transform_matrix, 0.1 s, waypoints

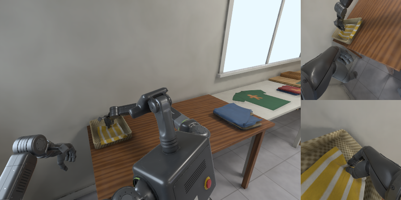R 774 -115 33, 17 -2 -98, 97 -14 17, 0, tips 16 36 124, 21 51 126, 4 51 126, -13 47 122, -28 49 110. L 453 267 173, 0 0 -100, -60 80 0, 34, tips 15 -22 124, 21 -71 125, 4 -71 125, -13 -72 122, -27 -74 109. Base. Camera -180 367 701, 64 -65 -41, -73 -69 -5
right matrix: 0.140 0.975 0.173 0.774 0.990 -0.138 -0.023 -0.115 0.002 0.175 -0.985 0.033; gripper: 0.000; thumb: 0.016 0.036 0.124; index: 0.021 0.051 0.126; middle: 0.004 0.051 0.126; ring: -0.013 0.047 0.122; little: -0.028 0.049 0.110
left matrix: -0.799 -0.602 0.002 0.453 -0.602 0.799 -0.002 0.267 0.000 -0.003 -1.000 0.173; gripper: 0.034; thumb: 0.015 -0.022 0.124; index: 0.021 -0.071 0.125; middle: 0.004 -0.071 0.125; ring: -0.013 -0.072 0.122; little: -0.027 -0.074 0.109
base: 0.000 0.000 0.000

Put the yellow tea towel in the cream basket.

right matrix: 0.139 0.975 0.171 0.774 0.990 -0.138 -0.023 -0.114 0.002 0.172 -0.985 0.031; thumb: 0.021 0.080 0.099; index: 0.018 0.025 0.113; middle: 0.005 0.038 0.118; ring: -0.012 0.047 0.122
left matrix: -0.799 -0.602 0.001 0.453 -0.602 0.799 -0.002 0.267 0.000 -0.003 -1.000 0.173; gripper: 0.035; little: -0.028 -0.073 0.109
base: 0.000 0.001 0.000
